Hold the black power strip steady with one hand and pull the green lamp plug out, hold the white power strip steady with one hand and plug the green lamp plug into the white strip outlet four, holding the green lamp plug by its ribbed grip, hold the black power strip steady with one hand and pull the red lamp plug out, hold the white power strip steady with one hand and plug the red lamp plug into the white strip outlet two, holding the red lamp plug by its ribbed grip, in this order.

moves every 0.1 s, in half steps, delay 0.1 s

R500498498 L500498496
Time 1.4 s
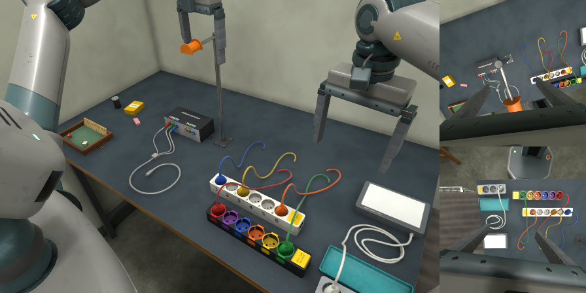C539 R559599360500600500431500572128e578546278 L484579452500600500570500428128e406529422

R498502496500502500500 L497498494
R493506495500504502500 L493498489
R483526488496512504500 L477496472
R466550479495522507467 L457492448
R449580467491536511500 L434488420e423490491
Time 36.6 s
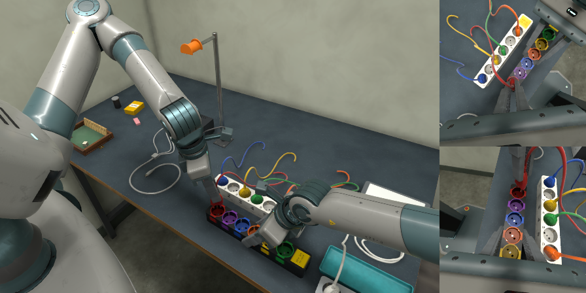C539 R509667359460586531562500579050e588579277 L487647376520598502512500401013e420544430

hold
L500492502
R498500498500500498518 L505482510
L519468532
R500498498 L536460561
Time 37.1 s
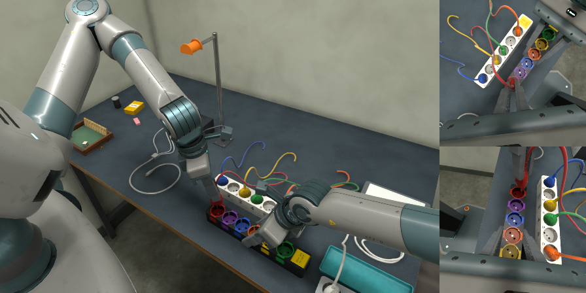C539 R509667359461586531562500579064e588579278 L488645377520598502511500401013e419544430

R504486496 L552464590
R509474491500500500500 L562476605e477518512
R522448482 L555488595e489520511
R538422472 L541494573e497516508
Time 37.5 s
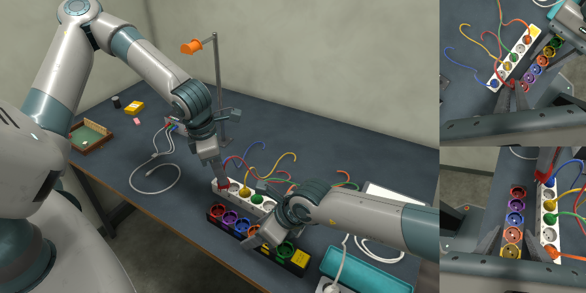C539 R510665358461587531562500579068e588577275 L495640390520598502511499401013e414546432

R555394465498500498500 L522496540e500510504
R567378462495500494500 L510496519
R584382470491500491500 L503498506
R599398487487500485500
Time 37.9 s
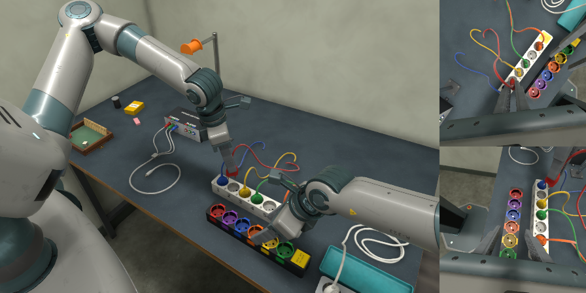C539 R519650354462588530562499579068e589568263 L499640397520598502511500401013e414546432

R616432514482500480500
R624466535480500476500e485460535
R608506544480502476500
R584538545482502478500
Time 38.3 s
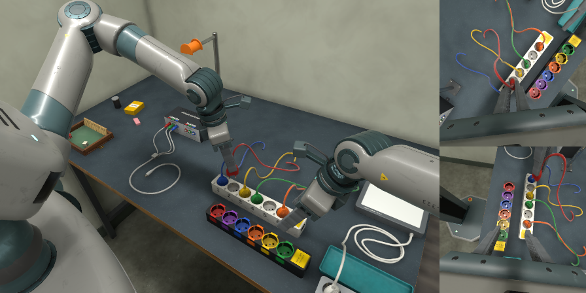C539 R536640355471593523562500579068e587562264 L500640397520598502511500401013e414546432

R551556535
R526558526493500489500
R509542513
R503524506
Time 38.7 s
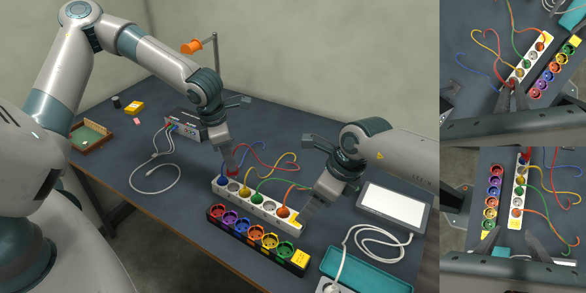C539 R544647361479596516562500578068e586564272 L500640398520598502511500401013e414546432

R500510502
hold
hold
hold
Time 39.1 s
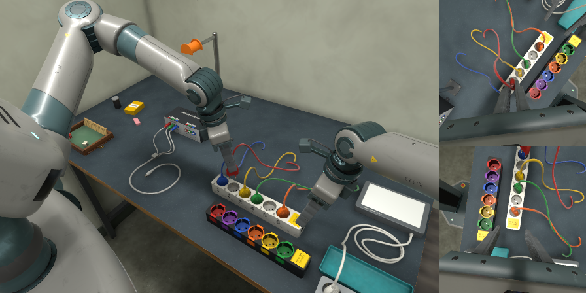C539 R545649362480597516562500578068e586564273 L500640397520598502511500401013e414546432

hold
R496508500 L500502498
R492520503 L500508498
R487544507 L500518498500502500500
R483564512 L498530498
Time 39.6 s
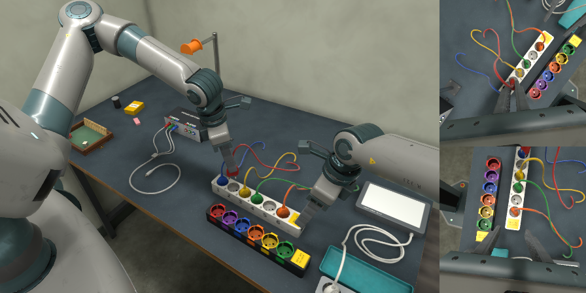C539 R544652362480597516562500578068e586565274 L500641397520598502511500401013e414547432

R481574512e499536534 L498538498
R481572512 L498542498
R485558507 L498538498
R488542505 L498534498
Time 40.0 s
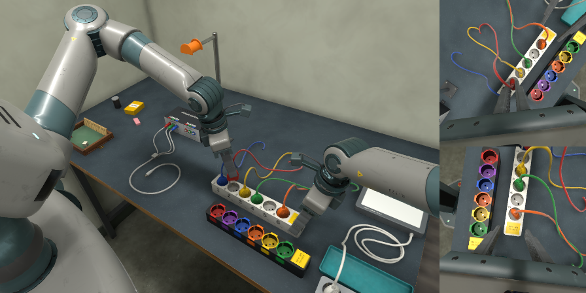C539 R541663364480597516562500578068e586571279 L500647398520598502511500401013e416550434

R494526503 L498530498
R496512500500500500460 L498526498
R498504500500500500460 L500520498
R498500500500500500460 L500514498
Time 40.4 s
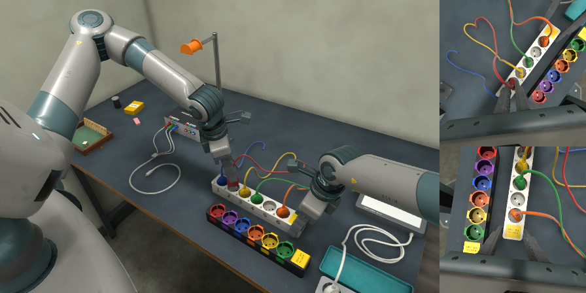C539 R541666365480597516562500578049e586572280 L499652398520598502511500401013e417553434

R498500498500500500490 L500508498
R498500498500500500490
R498500498500500500490
hold
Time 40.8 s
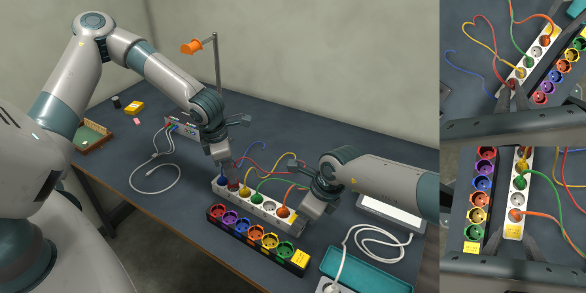C539 R541666365480597516562500578049e586572280 L500653398520598502511500401013e418554435

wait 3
L498500498
L498504498
L498508498e508502499
L498512498
L498514498
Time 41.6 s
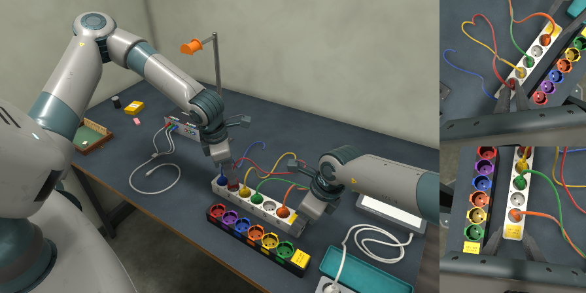C539 R541666365480597516562500578049e586572280 L499654398520598502511500401013e418554435

L498514498
L498514498
L498514498
L500518498
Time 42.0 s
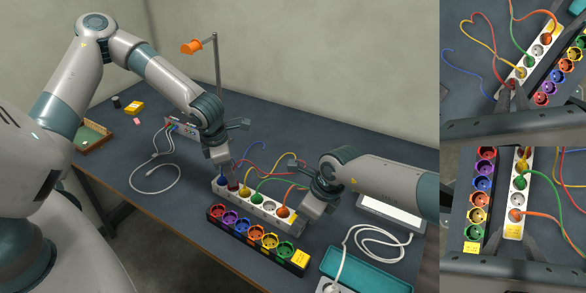C539 R541666365480597516562500578049e586572280 L499656397521598502511500401013e419555435

L500520498
L500518500
L498518500
L498522500
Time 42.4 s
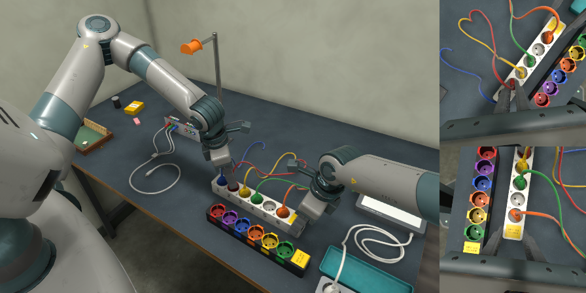C539 R541666365480597516562500578049e586573280 L499658397520598502511500401013e419556435

R498500500 L500524500
L500526500
L500526498
L500528498
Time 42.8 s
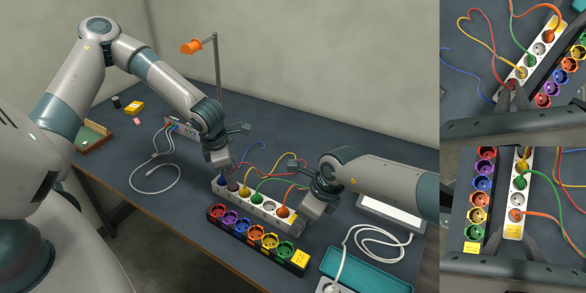C539 R541666365480597516562500578049e586573281 L500660397521598502511500401013e420557436

R500500500 L500500500
L498498500
hold
hold
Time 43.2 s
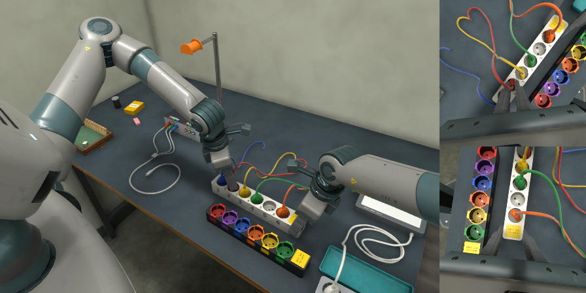C539 R541666365480597516562500578049e586573280 L500660398521598502511500401013e420558436

L498498498
hold
hold
L498496498
L498494498
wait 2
L500494498
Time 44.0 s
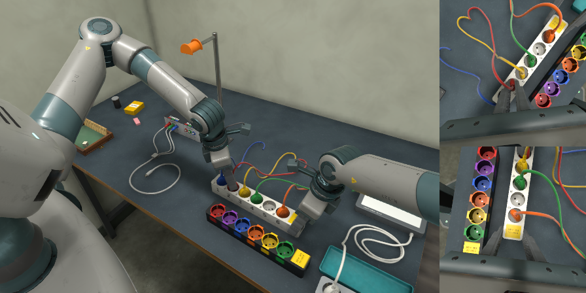C539 R541666365479596516562500578049e586573280 L499659398520598502511500401013e420557436

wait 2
R500500498
R500500498500500498518 L498496498500500500515
hold
R500496498 L498492496
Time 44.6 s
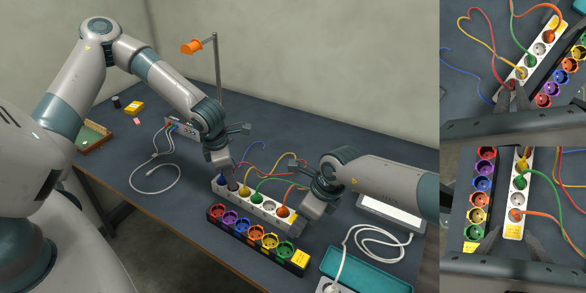C539 R541667365480597516562500578067e586573280 L500659398520598502511500401028e420557436

R500488498500500500500 L494480497
R502478496 L490460497
R507454493 L482426498
R513426487 L474396498e447446487
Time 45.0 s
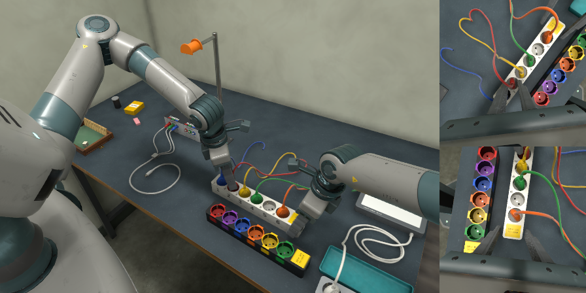C539 R541664365479597516562500578067e586571279 L498654398520598502511500401028e417555435

R520392480 L462370499e428436482
R526368474 L450356503500500500540e414434478
R529350463 L444362503500500500540
R526346453500500500512 L444380505500500500540
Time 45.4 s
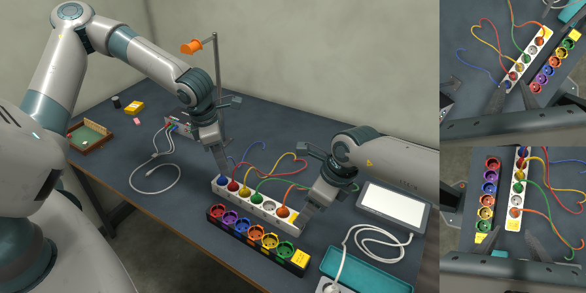C539 R545644360480597517562500578067e586563272 L491632398521598503511500401079e405545432

R521358446e492436430 L456414506500500500512
R515378442 L470446505
R510412453 L484472501
R507442467
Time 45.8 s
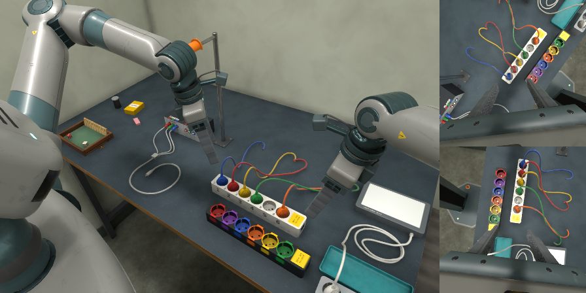C539 R548627353480596517562499578079e585554261 L486623399521598502511500401080e396542431

R504470482
hold
R500494496
L498498498
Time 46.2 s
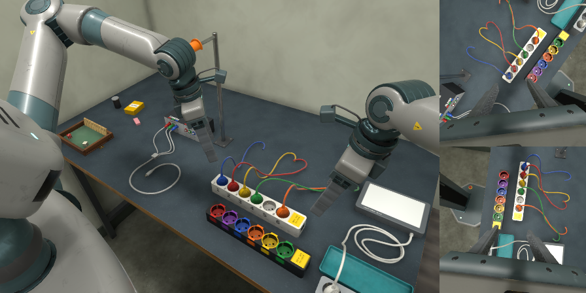C539 R548623351479596516562500578079e585553258 L486623399521598502511500401080e395542430

hold
hold
hold
hold
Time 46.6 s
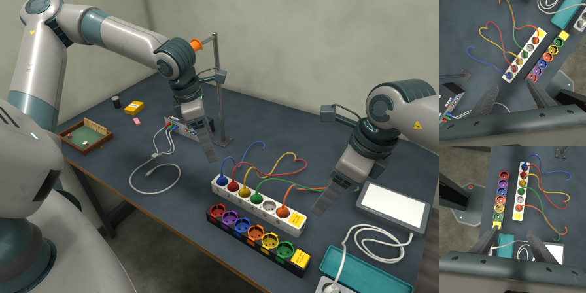C539 R548623351480597516562500578079e585553258 L486623399521598502511500401080e395542430

hold
R498498498
hold
hold
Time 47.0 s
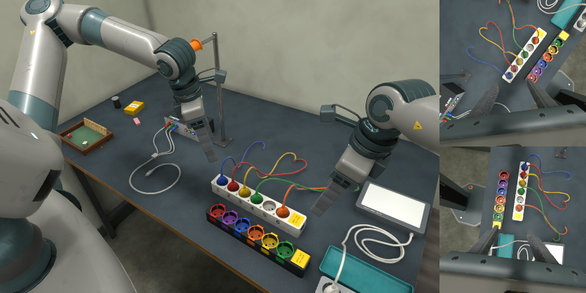C539 R548623351480597516562500578079e585553259 L486623399521598502511500401080e395542430

done
